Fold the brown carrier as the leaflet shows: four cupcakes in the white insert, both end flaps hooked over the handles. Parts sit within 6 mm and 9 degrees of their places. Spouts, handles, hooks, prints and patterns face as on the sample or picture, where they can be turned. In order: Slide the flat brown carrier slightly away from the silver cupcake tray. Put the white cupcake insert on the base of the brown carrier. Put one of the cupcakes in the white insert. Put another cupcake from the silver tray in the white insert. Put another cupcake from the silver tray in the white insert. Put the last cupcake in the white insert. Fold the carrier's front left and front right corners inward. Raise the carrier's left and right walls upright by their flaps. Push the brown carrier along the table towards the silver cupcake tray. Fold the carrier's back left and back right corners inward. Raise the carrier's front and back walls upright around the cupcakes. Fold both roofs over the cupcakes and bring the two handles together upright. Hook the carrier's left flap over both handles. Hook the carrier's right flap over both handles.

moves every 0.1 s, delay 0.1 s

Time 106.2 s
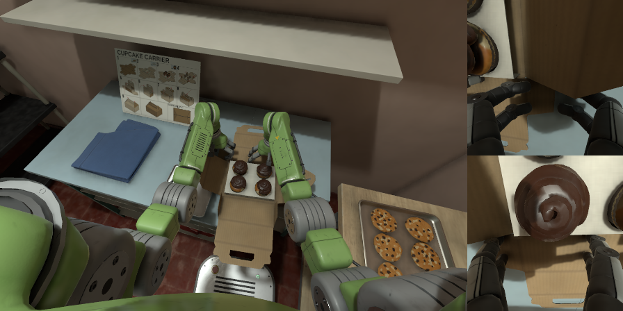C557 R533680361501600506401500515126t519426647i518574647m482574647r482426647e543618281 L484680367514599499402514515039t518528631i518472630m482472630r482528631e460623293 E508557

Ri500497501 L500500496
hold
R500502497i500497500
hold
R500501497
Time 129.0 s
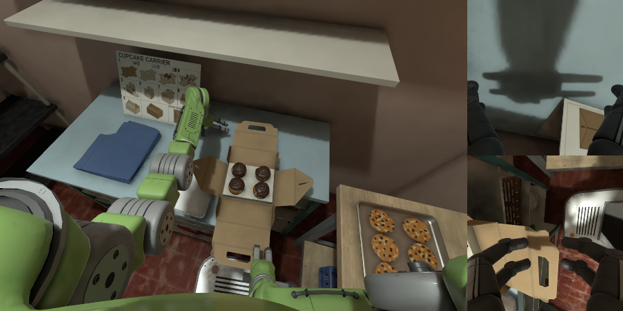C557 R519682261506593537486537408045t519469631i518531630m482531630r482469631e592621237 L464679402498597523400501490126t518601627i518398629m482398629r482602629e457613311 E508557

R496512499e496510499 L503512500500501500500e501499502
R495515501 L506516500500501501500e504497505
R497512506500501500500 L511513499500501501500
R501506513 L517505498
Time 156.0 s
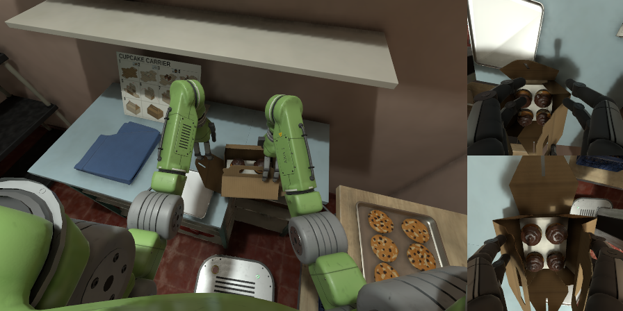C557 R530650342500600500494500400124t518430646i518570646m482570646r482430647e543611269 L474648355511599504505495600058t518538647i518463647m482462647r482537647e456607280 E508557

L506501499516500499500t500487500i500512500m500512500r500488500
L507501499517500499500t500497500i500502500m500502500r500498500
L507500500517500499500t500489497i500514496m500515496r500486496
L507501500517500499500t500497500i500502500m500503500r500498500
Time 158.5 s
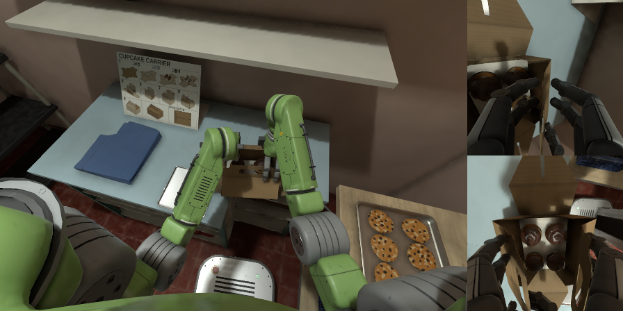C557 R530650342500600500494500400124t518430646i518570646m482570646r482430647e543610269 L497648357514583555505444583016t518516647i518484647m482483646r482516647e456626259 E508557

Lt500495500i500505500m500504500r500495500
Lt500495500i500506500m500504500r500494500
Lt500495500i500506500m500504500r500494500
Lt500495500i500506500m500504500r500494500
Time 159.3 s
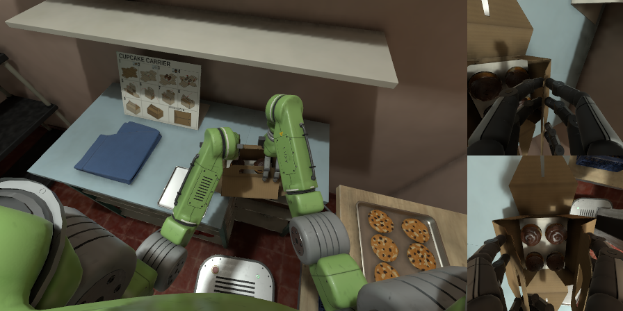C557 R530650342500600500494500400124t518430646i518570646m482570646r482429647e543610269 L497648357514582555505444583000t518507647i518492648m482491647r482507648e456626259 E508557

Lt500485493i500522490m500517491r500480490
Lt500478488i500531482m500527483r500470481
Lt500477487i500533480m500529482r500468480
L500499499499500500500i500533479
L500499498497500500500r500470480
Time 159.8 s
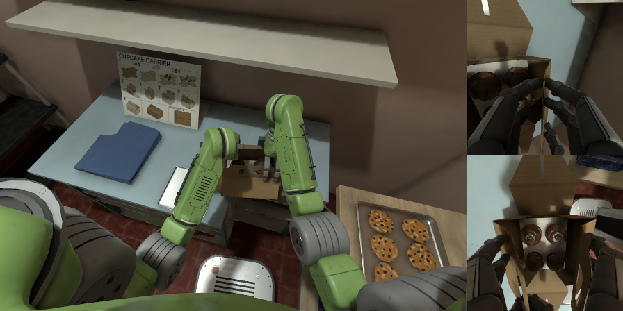C557 R530650342500600500494500400124t518430646i518570646m482570646r482429647e543610269 L497648357514582555505444583000t518505646i518493647m482493646r482504646e456626259 E508557

L500500498493500500500m500529481
L500501498489500501500
L500501498486500501500
L500502497484500501500
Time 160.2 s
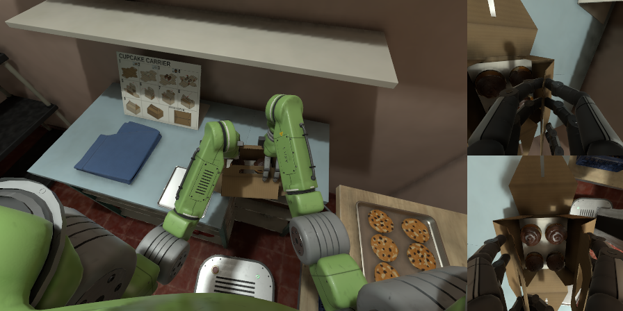C557 R530650342500600500494500400124t518430646i518570646m482570646r482430647e543610269 L497648356513588547505452588000t518504646i518493647m482493646r482504646e457623263 E508557

L500503497482500501500
L500505496482500501500
L500506495482500500500
L500507495482500500500
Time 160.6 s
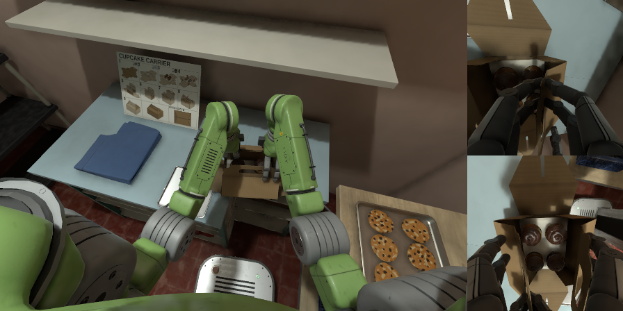C557 R530650342500600500494500400124t518430646i518570646m482570646r482430647e543610269 L497650354511597524506476597000t518504646i518493647m482492646r482504646e461617273 E508557

L500509496482500501500
L500512497482500501500
L501512497483500501500m500530481r500471482
L500512498484500501500
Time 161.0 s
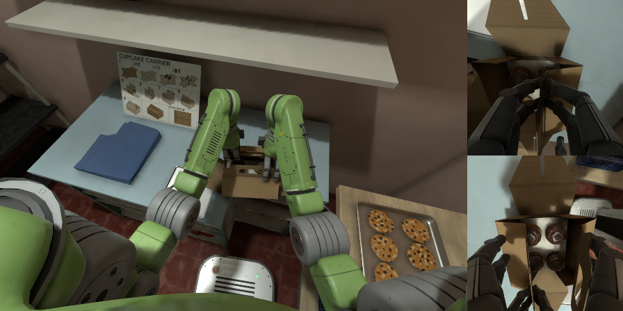C557 R530650342500600500494500400124t518430646i518570646m482570646r482430647e543610269 L497654352510599497506502600000t518504646i518493647m482492646r482504646e464611284 E508557

L500510498487500500500
L500507498492500500500
L500503498496500500500
hold
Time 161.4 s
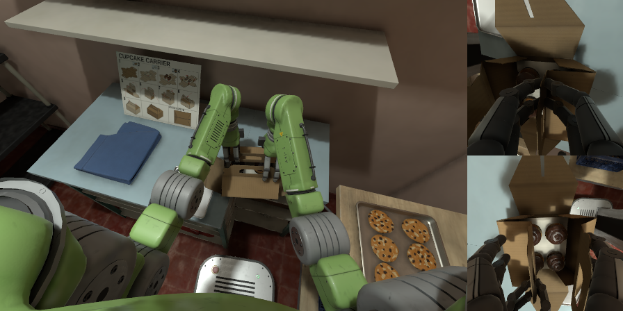C557 R530650342500600500494500400124t518430646i518570646m482570646r482430647e543610269 L497659351509597479506521598000t518504646i518493647m482492646r482504646e466606292 E508557

hold
hold
L500500499
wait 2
L500498499501500500500
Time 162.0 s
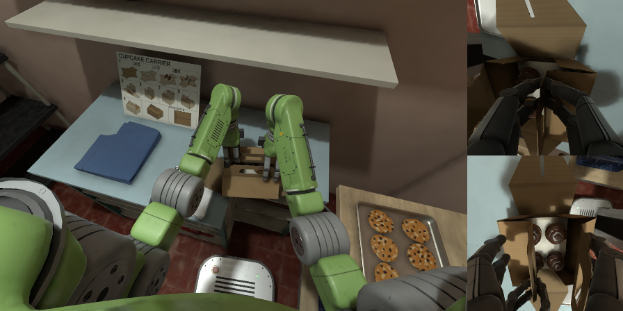C557 R530650342500600500494500400124t518430646i518570646m482570646r482430647e543610269 L497659351509597477506522597000t518504646i518493647m482492646r482504646e466606293 E508557

L500496499504500499500
L500493500508499499500t500479488i500533480m500531480
L500490500510499499500
L500486502513500499500
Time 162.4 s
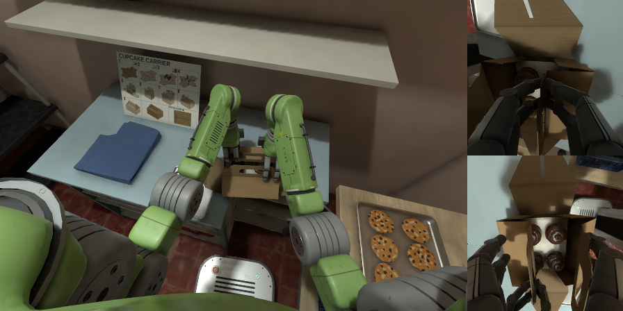C557 R530650342500600500494500400124t518430646i518570646m482570646r482430647e543610269 L497658351510598484506516599000t518504646i518493647m482492646r482504646e465607290 E508557

L501485504514500499500
L501485507513500499500e497505489
L501488509511500499500e498502494
L501491508508500499500
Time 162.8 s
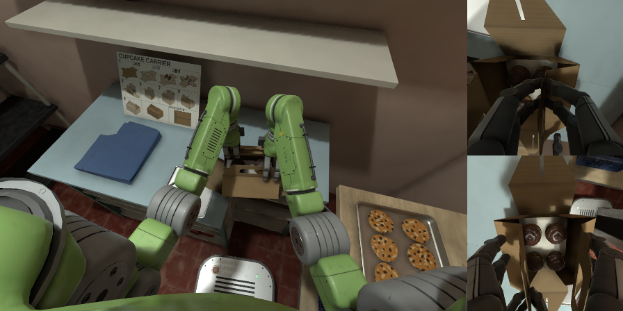C557 R530650342500600500494500400124t518430646i518570646m482570646r482430647e543610269 L498652355511599503506496600000t518504646i518493647m482493646r482504646e464610283 E508557

L500494505505500499500
L500496502
hold
hold
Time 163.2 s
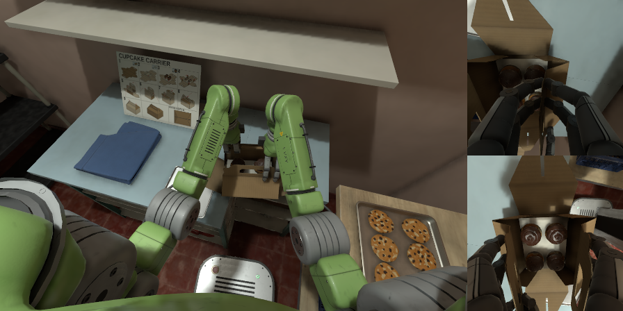C557 R530650342500600500494500400124t518430646i518570646m482570646r482430647e543610269 L498649357511599511506488599000t518504646i518493647m482493646r482504646e464611282 E508557

hold
Lt500489494i500518491m500517491r500485492
Lt501500500i500501500m500501500r500499500
Lt500501500i500499500m500499500r500501500
Lt500501500i500499500m500499500r500501500
Lt500502499i500499499m500499499r500501499
Lt500502499i500498499m500498499r500502499
Lt500509500i500491499m500491500r500510500
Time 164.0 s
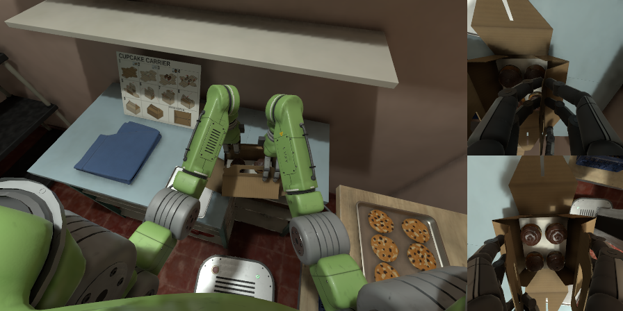C557 R530650342500600500494500400124t518430646i518570646m482570646r482430647e543610269 L498649357511599511506488599000t518507646i518491647m482490647r482507647e464611282 E508557

Lt500514501i500487500m500486501r500517500
Lt500518501i500484500m500482501r500519501
Lt500518500i500483500m500481500r500519500
Lt500517500i500482500m500482500r500518500
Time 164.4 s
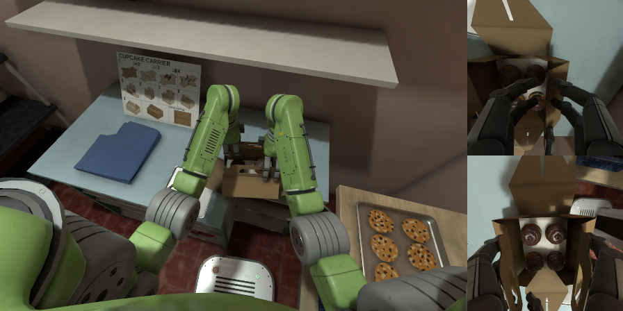C557 R530650342500600500494500400124t518430646i518570646m482570646r482430647e543610269 L498649357512599511506488599025t518521647i518480647m482478647r482520646e464611282 E508557

Lm500489500r500512500
Lm500495500
hold
Lt500501500
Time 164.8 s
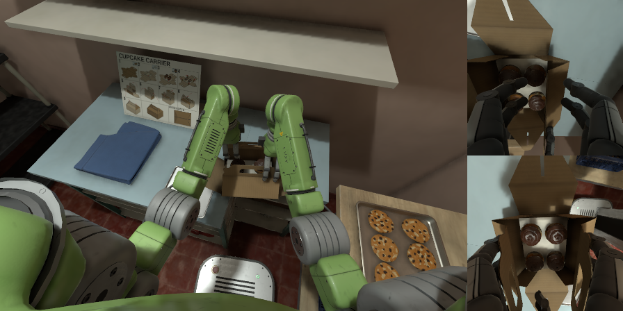C557 R530650342500600500494500400124t518430646i518570646m482570646r482430647e543610269 L498649357512599511506488599058t518537647i518463647m482462647r482537647e464611282 E508557

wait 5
L498499499
L495499499
L492499499
L490498499
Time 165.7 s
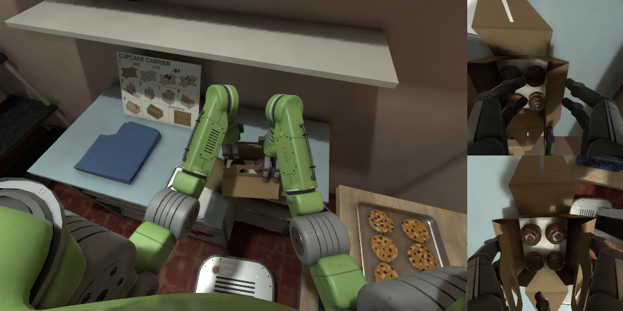C557 R530650342500600500494500400124t518430646i518570646m482570646r482430647e543610269 L497649357512599511506488599060t518538647i518462647m482462647r482537647e463611282 E508557

L489498499
L488498499499500500500
L483498499497500499500
L477498499496500498500
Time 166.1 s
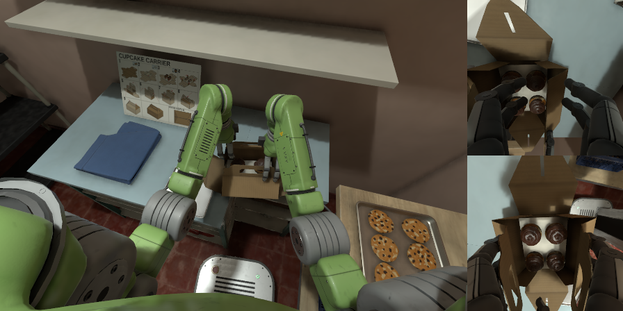C557 R530650342500600500494500400124t518430646i518570646m482570646r482430647e543610269 L492648357512599511506489599060t518538647i518462647m482462647r482537647e461611281 E508557

L473498499495500497500
L471498499494500497500
L474498499494500498500
L482498499496500498500
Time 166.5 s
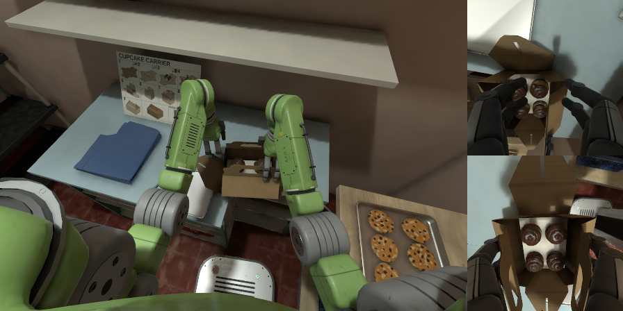C557 R530650342500600500494500400124t518430646i518570646m482570646r482430647e543610269 L481648357516599503505496600060t518538647i518462647m482462647r482537647e457608283 E508557

L489499498498500499500
hold
hold
hold
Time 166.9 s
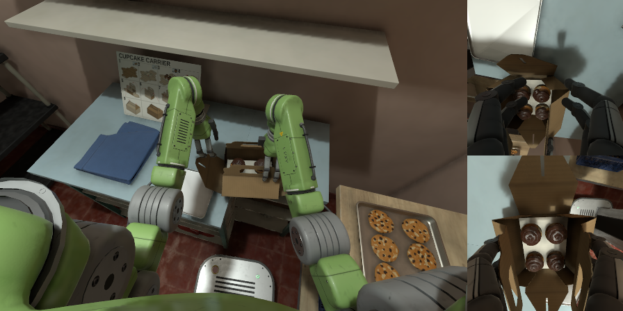C557 R530650342500600500494500400124t518430646i518570646m482570646r482430647e543610269 L476647357518598499505500600060t518538647i518462647m482462647r482537647e455607283 E508557

hold
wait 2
L501499499
hold
hold
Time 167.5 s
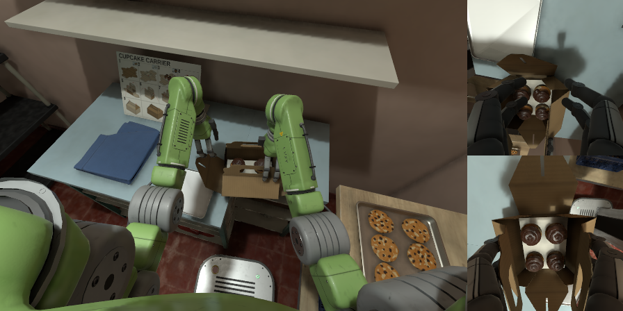C557 R530650342500600500494500400124t518430646i518570646m482570646r482430647e543610269 L476647357517598499505500600060t518538647i518462647m482462647r482537647e455607283 E508557

hold
Rt500507500i500494500m500494500r500505500 L494500496500500499500
Rt500512500i500488500m500488500r500511500 L487500492500500498500
R500499498t500512500i500487500m500487500r500511500 L480501487500500497500
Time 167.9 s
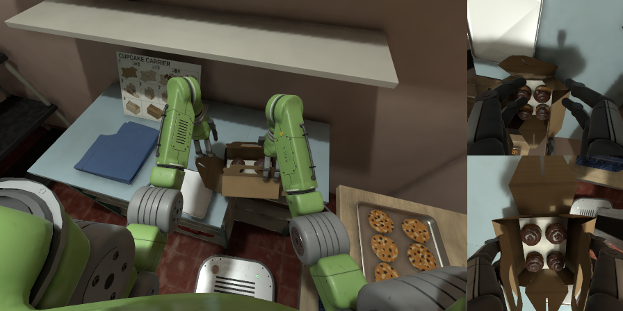C557 R530650342500600500494500400117t518434646i518567647m482567646r482433647e543610269 L474647356518598499505500600060t518538647i518462647m482462647r482537647e455607283 E508557

Rt500508500i500488500m500488500r500511499 L475501485500500497500
Rt500505500i500488500m500487500r500511499 L472503484499500496500
Rt500504500i500487500m500487500r500511500 L470504485499500495500e490504490
Rt500505500i500488496m500487496r500513498 L471507488499500494500e490506492
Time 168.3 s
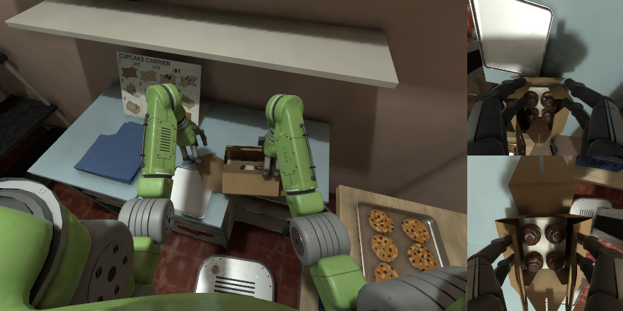C557 R530650342500600500494500400091t518445646i518551646m482551646r482447646e543610269 L464648350524597499505500600060t518538647i518462647m482462647r482537647e451608277 E508557

Rt500507500i500488490m500487490r500513493 L472510491500500494500
Rt500509500i500487485m500487485r500513489 L477515494500500494500
Rt500509498i500488488m500489488r500513487 L484520495499500495500
Rt500509494i500489493m500489493r500512490 L493525496
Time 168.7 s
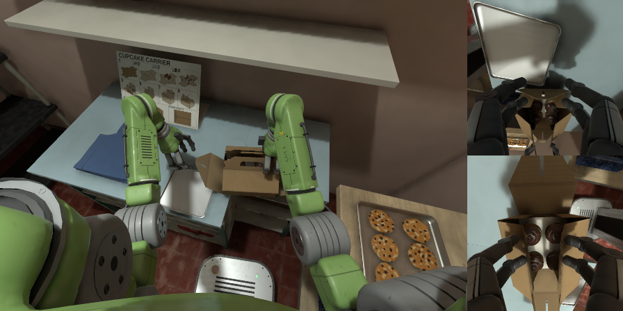C557 R530649342500600500494500400065t518453646i518534635m482534635r482463638e543609269 L453653347533594499505500600060t518538647i518462647m482462647r482537647e447610274 E508557

Rt500509491i500489498m500489498r500511495 L501526498
Rt500511487i500494499m500494499r500510498 L507522499
R501500499t500511490i500495500m500495500r500506500 L511517498
Rt500509494i500497500m500497500r500505500 L514510498
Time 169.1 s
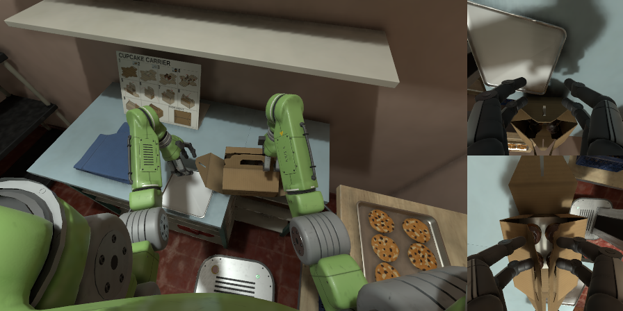C557 R530649342500600500494500400041t518467635i518524631m482524631r482475631e543609269 L454664346534594498505501600060t518538647i518462647m482462647r482537647e447615273 E508557

R501501499t500507498 L516504498
Rt500506499r500502499 L516500498
R500501499t500506500 L516498497
R500501499t500509497i500490495m500490495r500510495 L514494498
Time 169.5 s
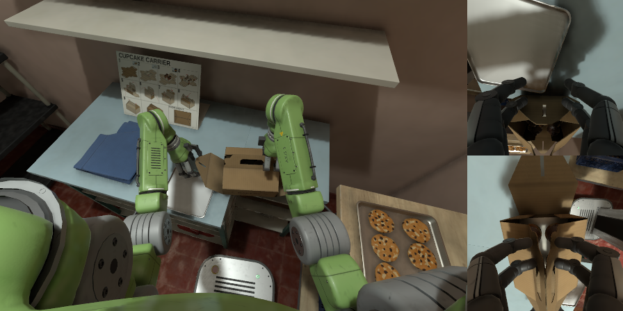C557 R531650342500600500494500400029t518476631i518521631m482521631r482479631e543610269 L460666346534594498505500600060t518538647i518462647m482462647r482537647e448618272 E508557

R500502498t500513494i500482490m500482490r500518490 L513490498
R500503498t500500501i500501500m500501500r500499500 L513489499
R501505499t500496503i500508504m500507504r500494504 L513490498
R501506499t500493503i500513506m500513506r500488506 L513491498
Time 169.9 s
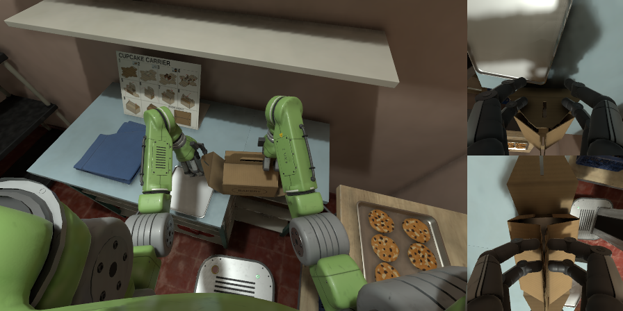C557 R530651342500600500494500400013t518484629i518513627m482513627r482486627e543610269 L466662346534594498505500600060t518538647i518462647m482462647r482537647e450617271 E508557

R500507499i500506503m500506503r500492504 L514491498
R500507499t500499500i500501501r500497501 L515492498
R500507499i500499499m500500499r500501499 L515493498
R501507499m500499499 L513494498
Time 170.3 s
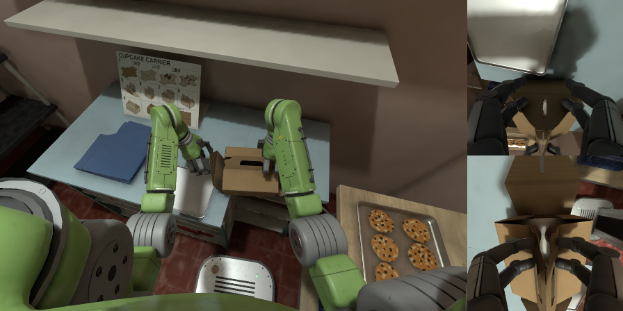C557 R530654342500600500494500400028t518478631i518522631m482522631r482477632e543612269 L472659345534594498505500600060t518538647i518462647m482462647r482537647e451617271 E508557

R500506499r500502499 L511495499
R500506499i500499500m500499500 L507497499
R500505499t500501500
R500505499i500498500m500499500
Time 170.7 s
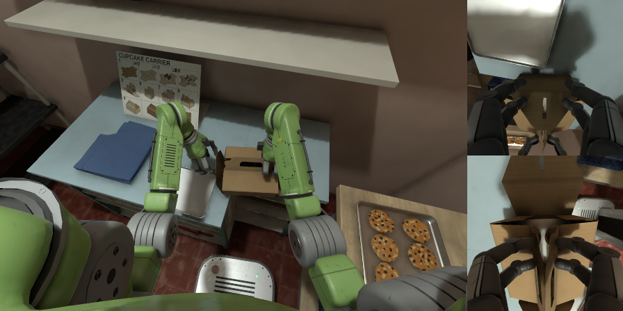C557 R530657342500600500494500400027t518478631i518522630m482522630r482478631e543614269 L476657345534594498505500600060t518538647i518462647m482462647r482537647e452617271 E508557

R500505499
R500505499m500499500
R500505499t500501499m500499500
R500506499501499500500
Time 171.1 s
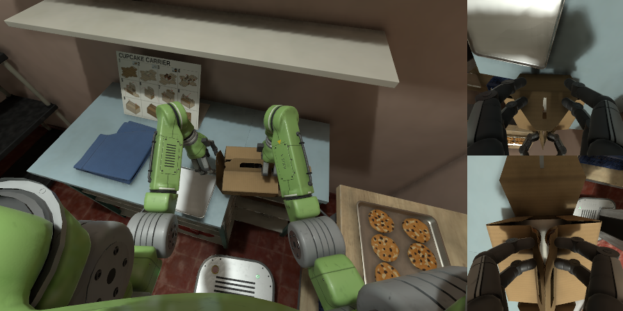C557 R530659342500600500494500400026t518478631i518521630m482521630r482478631e543615268 L476657345534594498505500600060t518538647i518462647m482462647r482537647e452617271 E508557

R501507499t500502500m500499500
R501507498501500500500
R500507499
R500506499501500500500
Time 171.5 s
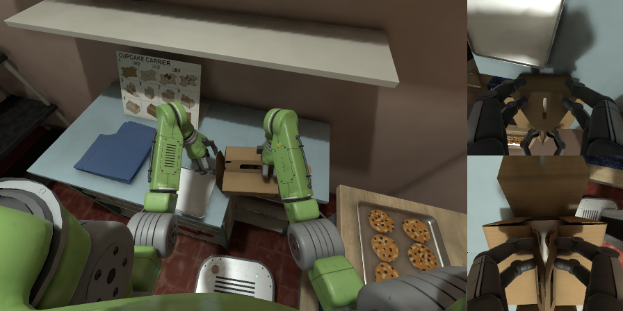C557 R531662342500600501495501400026t518479631i518521630m482521630r482479631e544617267 L476657345534594498505500600060t518538647i518462647m482462647r482537647e452617271 E508557

R500505499
R501506498501500500500t500501499
R501505499
R500504499
